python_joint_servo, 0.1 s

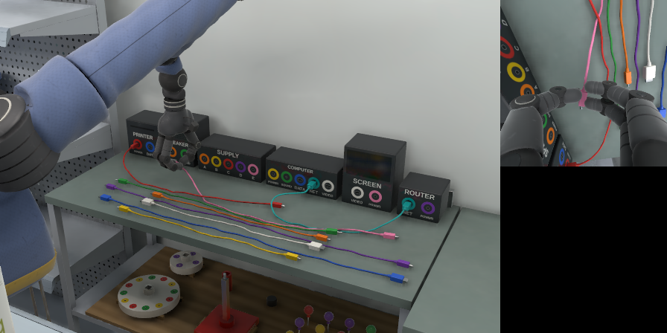R joints 116 9 -127 104 -53 17 8, 713 59 58, 0 0 -100, -100 9 0, 3, tips 0 -14 159, 15 11 160, -15 12 161. Torso joints 674. Base. Camera -395 -1182 824, 68 60 -42, 65 -76 -2
arm.servo_j([2.029, 0.149, -2.209, 1.820, -0.922, 0.300, 0.148])
arm.gripper.move(0.003)
arm.move_thumb(0.000, -0.014, 0.159)
arm.move_index(0.015, 0.011, 0.160)
arm.move_middle(-0.015, 0.012, 0.161)
torso.move(0.674)
base.move(0.000, 0.000, 0.000)

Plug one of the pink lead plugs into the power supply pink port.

arm.servo_j([2.036, 0.183, -2.205, 1.819, -0.950, 0.313, 0.275])
arm.gripper.move(0.000)
arm.move_thumb(0.000, 0.008, 0.144)
arm.move_index(0.015, -0.006, 0.149)
arm.move_middle(-0.015, -0.008, 0.149)
torso.move(0.676)
